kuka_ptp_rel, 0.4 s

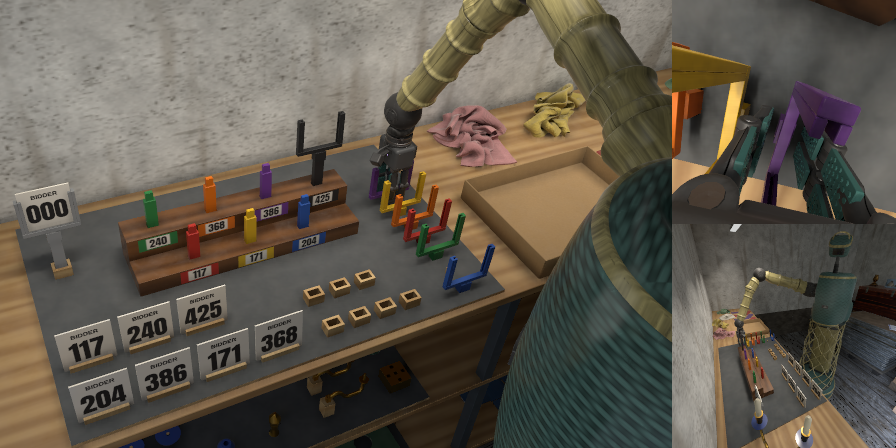R joints 115 42 -4 84 -28 -28 106, 674 -652 45, 0 0 -100, 85 -52 0, 36. Torso joints 829. Base. Camera 152 632 1121, 35 -67 -66, -85 -52 8

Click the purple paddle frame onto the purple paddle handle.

PTP_REL {A1 -1.05, A2 0.02, A3 0.50, A4 -0.63, A5 0.30, A6 0.19, A7 -0.26}
